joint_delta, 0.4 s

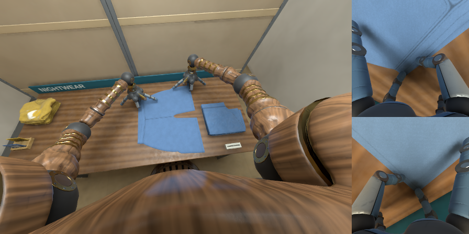R joints 32 63 -91 59 67 -76 30, 807 -250 21, -1 0 -100, 100 0 -1, 45, tips 0 -32 179, 146 0 157, 0 32 179, -146 0 158. L joints 42 47 -82 83 47 -92 37, 704 205 21, -1 0 -100, -100 0 1, 45, tips 0 33 179, 146 0 158, 0 -32 179, -146 0 157. Torso joints 446. Base. Camera 101 -10 870, 44 -7 -89, -16 -99 0

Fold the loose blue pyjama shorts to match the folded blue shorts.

R495497501489499505496499t500500500i500500500m500501500r500500500 L497498500492498506497499t500500500i500500500m500500500r500500500 B500500500
